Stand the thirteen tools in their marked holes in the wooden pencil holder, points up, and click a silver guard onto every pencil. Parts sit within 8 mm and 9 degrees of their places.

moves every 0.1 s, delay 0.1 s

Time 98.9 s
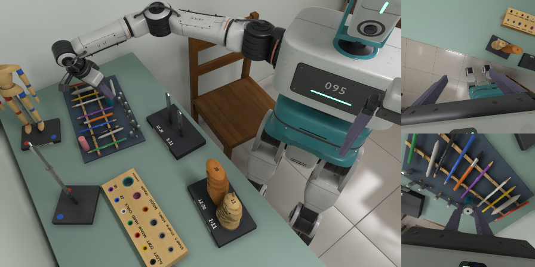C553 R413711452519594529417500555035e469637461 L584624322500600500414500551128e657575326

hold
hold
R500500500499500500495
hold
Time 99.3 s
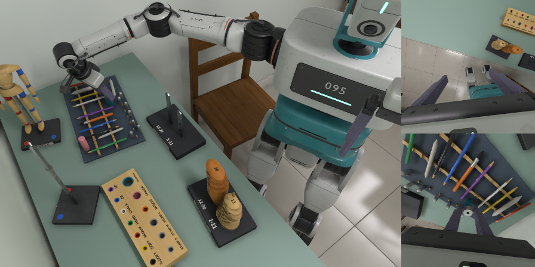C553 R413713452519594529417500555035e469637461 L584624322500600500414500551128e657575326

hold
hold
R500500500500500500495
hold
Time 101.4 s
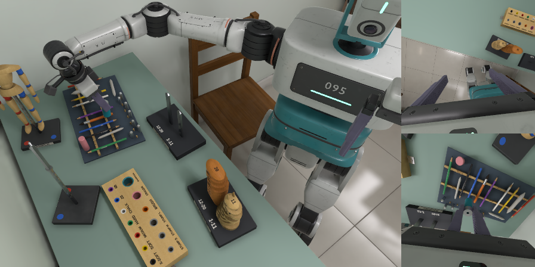C553 R420698424519596519439496579026e468635457 L584624322500600500414500551128e657575326

R517496447498518501500
R518497447498518500500
R519497447498518499500
R521499448498518498500
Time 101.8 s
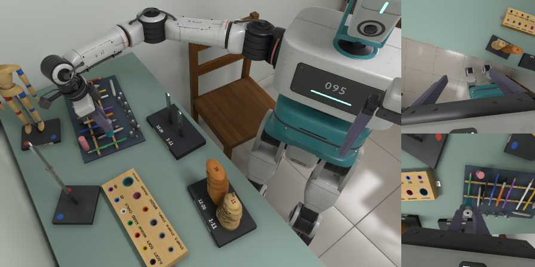C553 R427697401522597511462498592026e466634448 L584624322500600500414500551128e657575326

R522500448499518497500
R522502449499518496500e498497472
R523504450500518496500e499497473
R522506453500516496500e499504473
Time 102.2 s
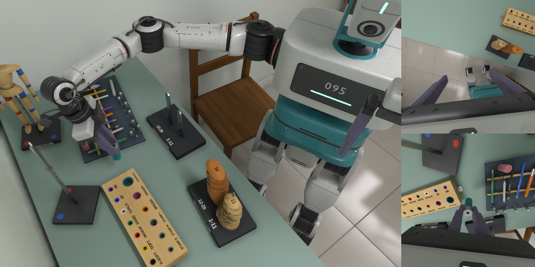C553 R437697378528596503488500599026e464634437 L584624322500600500414500551128e657575326

R520510460501514496500e501506475
R514512474500510496500
R507511487500505498500
R502506496
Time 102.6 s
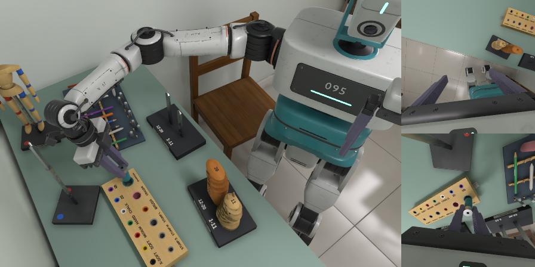C553 R444701364534594499506499600026e464636427 L584624322500600500414500551128e657575326

R500502499
hold
hold
R501503501
R501505501499500501500
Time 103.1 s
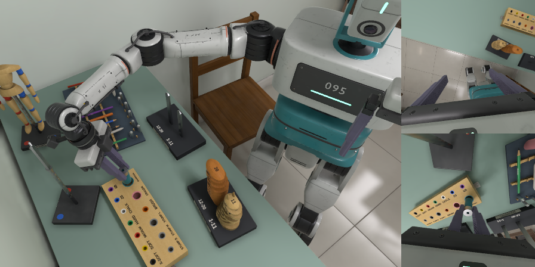C553 R445702363534594498507500600026e465636426 L584624322500600500414500551128e657575326

R500507501
R500508500
R500511500
R500512500
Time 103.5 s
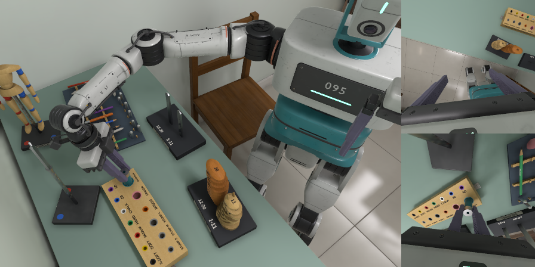C553 R445706363533594497507500600026e464637427 L584624322500600500414500551128e657575326

R500513500
R500513500
R500511500
R499508500500500500510
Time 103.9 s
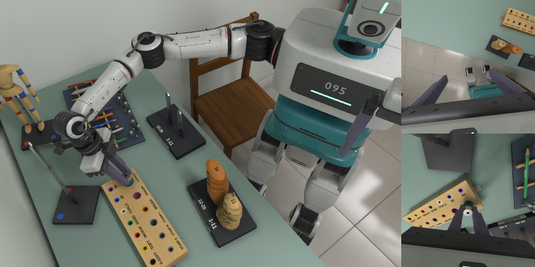C553 R445712363533594498507500600026e465639427 L584624322500600500414500551128e657575326

R500504500
hold
R500500500
hold
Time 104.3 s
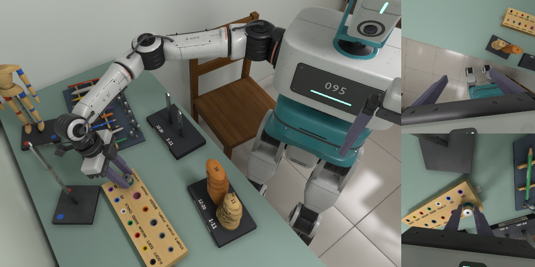C553 R445713363533594498507500600036e465640426 L584624322500600500414500551128e657575326

hold
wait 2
R499492500
R496484503500499501500
R493483514500496505500
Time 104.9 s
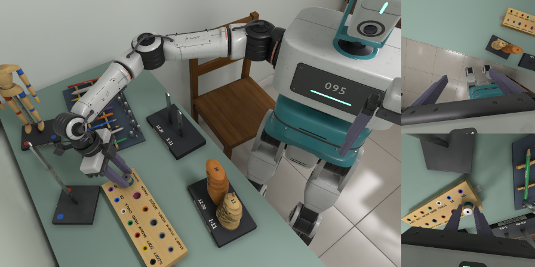C553 R444711363533594498506500600036e465640426 L584624322500600500414500551128e657575326

R492488525500493510500
R491496532500491513500
R491503533500490514495
R491506532500490514500
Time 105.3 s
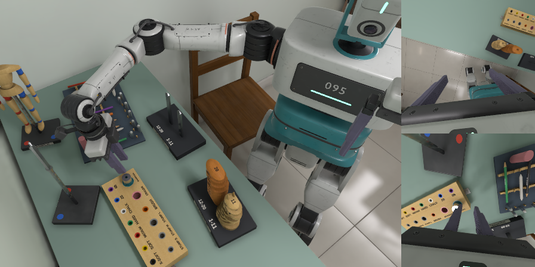C553 R441707374518598500495501600036e464637438 L584624322500600500414500551128e657575326

R492506532500490514500
R492505532500489514495
R492504531500489514495
R492503530500490514495
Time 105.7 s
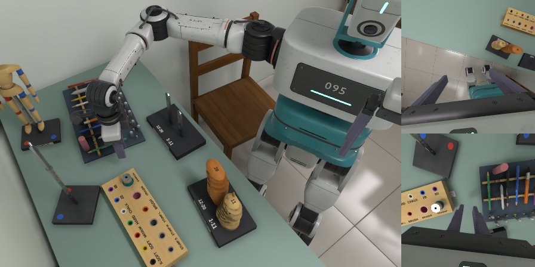C553 R437709388495600501479498598026e467636455 L584624322500600500414500551128e657575326

R492502529500490514495
R492501528500490514495
R492500528501490514500
R492499527501490514500
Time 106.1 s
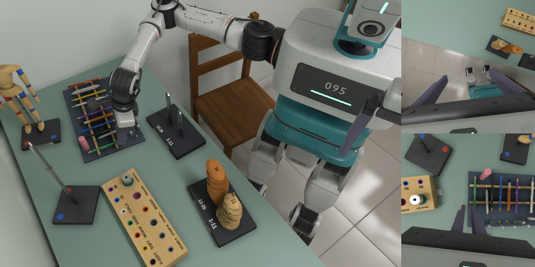C553 R434710401474597499466492594017e474637471 L584624322500600500414500551128e657575326

R493498526500490514500e523501533
R494498526500490514500e526501534
R494499524500490513500e527500530 Le500500501
R495502517500492510500
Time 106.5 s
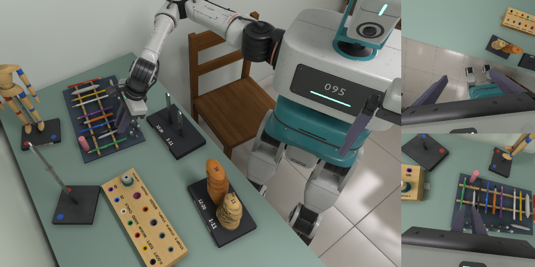C553 R431709412454589493454483587017e484637485 L584624322500600500414500551128e656575326

R496506510500496506500
R498505505
hold
R500500500500500500500
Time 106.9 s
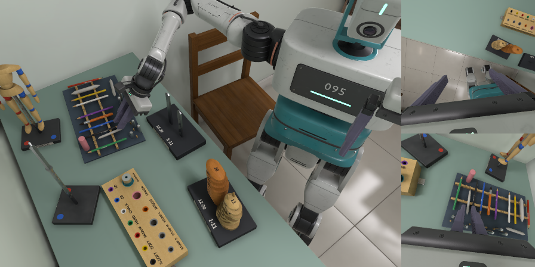C553 R429711416448585490451479585017e490636491 L584624322500600500414500551128e656575326

hold
R499501500
R498505500
R497510501500499500500
R496513501
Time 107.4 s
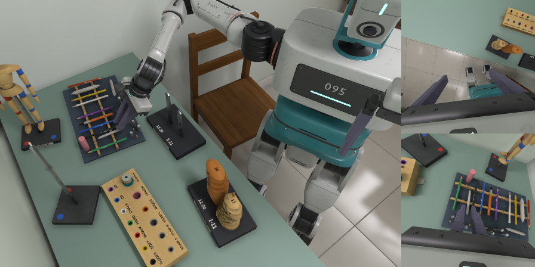C553 R429712416448585490451479584017e490636491 L584624322500600500414500551128e656575326

R496514501
R496513501
R497511501
R498508501
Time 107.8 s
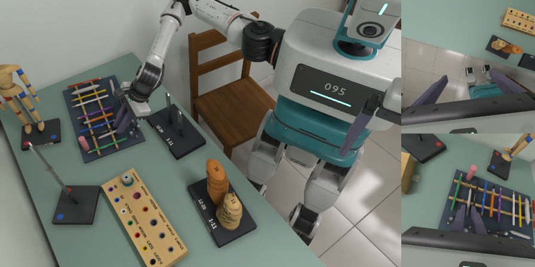C553 R427718417448585490450479584017e488636490 L584624322500600500414500551128e657575326

R499504500
R499502500
hold
hold
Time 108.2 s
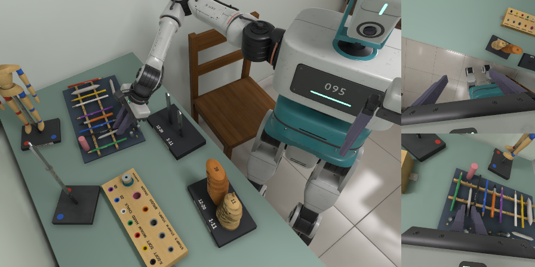C553 R426720417448585490450479584017e488636489 L584624322500600500414500551128e657575326

R500500500500500500495
hold
hold
hold
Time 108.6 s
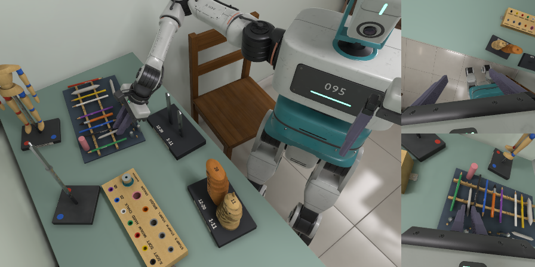C553 R426720417448585490450479584017e488636489 L584624322500600500414500551128e657575326

R500500500500500500496
hold
R500500500500500500497
hold
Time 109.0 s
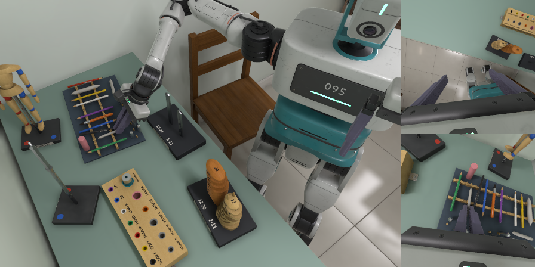C553 R426720417448585490450479584007e488636489 L584624322500600500414500551128e656575326

hold
hold
R501491499
R500481496500501499500
R499474486498505495500
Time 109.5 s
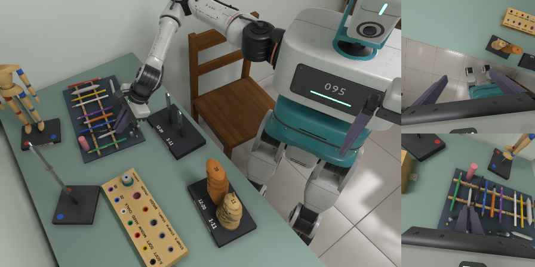C553 R426719417448585490450479584007e488636489 L584624322500600500414500551128e656575326

R499473474496509490500
R499477467496511488500
R501483463496512487500
R505488463495512486500
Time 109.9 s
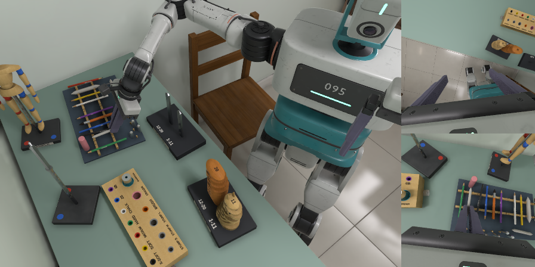C553 R426708407458590491458489590007e482637482 L584624322500600500414500551128e656575326

R507490463495512486500
R508492464495511487500
R510493463494511487500
R512494463494511486500e487496469
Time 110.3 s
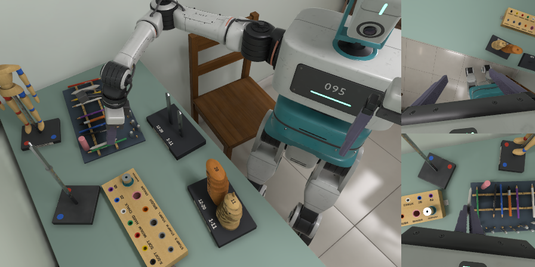C553 R429703391476597491474503597007e472637468 L584624322500600500414500551128e656575326

R514494464495511486500e489494469
R515494464495511486500e491495471 Le501498499
R517495464495511485500e493499472
R518495464495510485500e494500472
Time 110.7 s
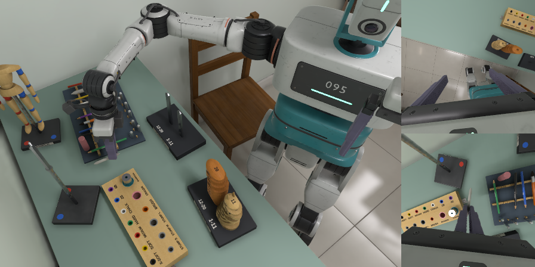C553 R435700375495599485493514599007e467635454 L584624322500600500414500551128e657574326

R519495465495510485500e495499474
R520494465495510485500
R521494466495509485500
R523495466495509485500
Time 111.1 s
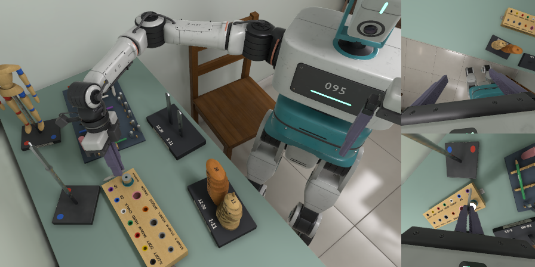C553 R443698359515596477513521597007e465635443 L584624322500600500414500551128e657575326

R524495466495509484500
R524495466496509484500
R524495467496509484500
R525495468496509484500
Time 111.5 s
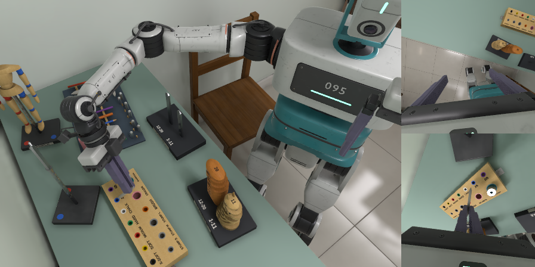C553 R453696344534589468531522593007e464637433 L584624322500600500414500551128e657575326

R525494468496508483500
R526494468496508483500
R526496469497508483500
R526497470497508483500
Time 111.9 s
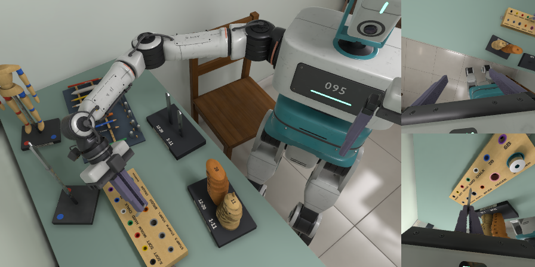C553 R465693330550576458547517586007e465640426 L584624322500600500414500551128e657575326

R526498470497507483500
R526500471497507483500e504512488
R524503474497507484500e503513488
R517507482498505489500
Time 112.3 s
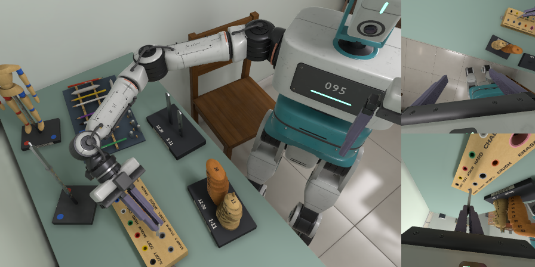C553 R476692317563559449560506580007e466646419 L584624322500600500414500551128e657575326

R509509490499502494500
R504505496499501497500
hold
hold
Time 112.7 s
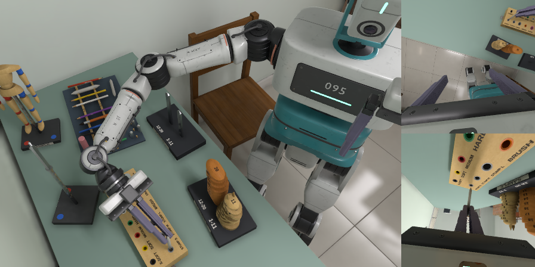C553 R481695312567550445564500577007e467650416 L584624322500600500414500551128e657575326

hold
R499503500
R500506500500500501500
R500508500
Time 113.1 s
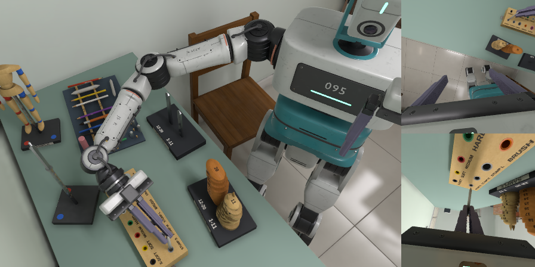C553 R481696312566550445564500577007e467650416 L584624322500600500414500551128e657575326

R500509500
R500510499
R500512499
R500513500
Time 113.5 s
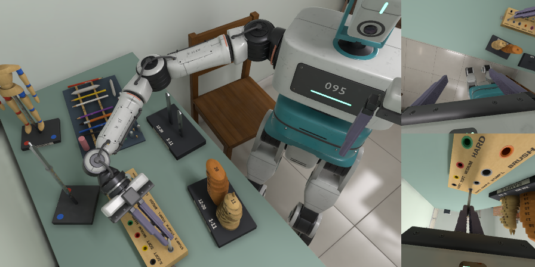C553 R481700312566551445564500577007e468652416 L584624322500600500414500551128e657575326

R500513500
R500511500
R500508500500500500510
hold
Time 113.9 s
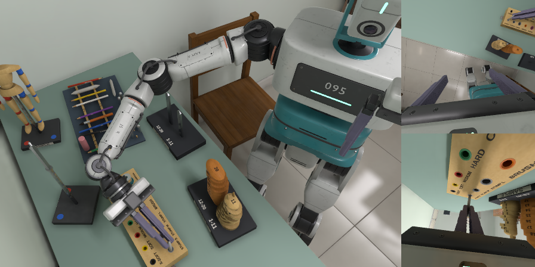C553 R481705312566551445564500577007e469654415 L584624322500600500414500551128e657575326

hold
hold
hold
hold
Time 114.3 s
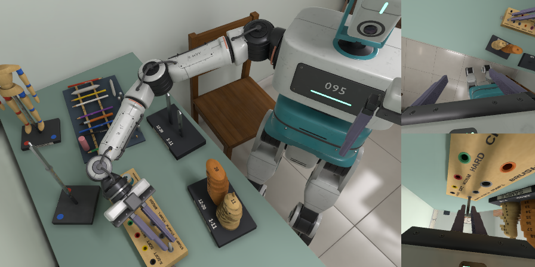C553 R481706312566551445564500577017e469654414 L584624322500600500414500551128e657575326

R500501500
hold
hold
hold
